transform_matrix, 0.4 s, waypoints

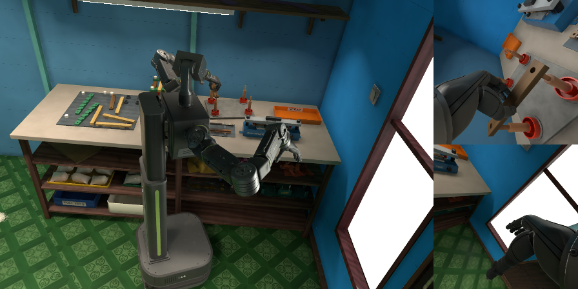R 451 -301 276, 0 0 -100, 100 0 0, 81, tips 13 -10 103, 18 89 104, 3 90 105, -11 90 102, -24 88 86. L 420 606 172, 19 28 -94, -97 22 -13, 21, tips 13 -20 104, 18 -55 106, 3 -54 104, -10 -52 102, -23 -50 92. Base. Camera -294 -1262 1184, 31 74 -59, 94 -32 8
right matrix: 0.001 1.000 -0.002 0.451 1.000 -0.001 -0.001 -0.301 -0.001 -0.002 -1.000 0.276; gripper: 0.081; thumb: 0.013 -0.010 0.103; index: 0.018 0.089 0.104; middle: 0.003 0.090 0.105; ring: -0.011 0.090 0.102; little: -0.024 0.088 0.086
left matrix: -0.174 -0.967 0.186 0.420 -0.935 0.222 0.277 0.606 -0.309 -0.126 -0.943 0.172; gripper: 0.021; thumb: 0.013 -0.020 0.104; index: 0.018 -0.055 0.106; middle: 0.003 -0.054 0.104; ring: -0.010 -0.052 0.102; little: -0.023 -0.050 0.092
base: 0.000 0.000 0.000

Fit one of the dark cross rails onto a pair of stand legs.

right matrix: 0.001 1.000 -0.002 0.451 1.000 -0.001 0.000 -0.300 0.000 -0.002 -1.000 0.276
left matrix: -0.174 -0.967 0.186 0.420 -0.935 0.222 0.277 0.606 -0.309 -0.125 -0.943 0.160; gripper: 0.007; thumb: 0.015 -0.030 0.102; index: 0.017 -0.047 0.104; middle: 0.003 -0.054 0.105; little: -0.023 -0.051 0.092
